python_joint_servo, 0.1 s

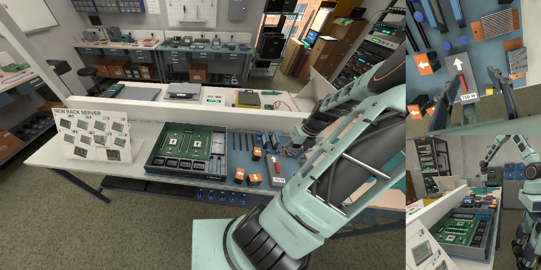R joints 53 30 14 107 -10 44 -25, 383 -311 123, 0 0 -100, -14 -99 0, 70. Torso joints 441. Base. Head -1 47. Camera 0 134 697, 68 -1 -73, -2 -100 0
arm.servo_j([0.917, 0.522, 0.242, 1.870, -0.170, 0.775, -0.440])
arm.gripper.move(0.070)
torso.move(0.441)
base.move(0.000, 0.000, 0.000)
head.move(-0.018, 0.820)

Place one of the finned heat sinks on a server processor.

arm.servo_j([1.006, 0.575, 0.238, 1.784, -0.187, 0.804, -0.540])
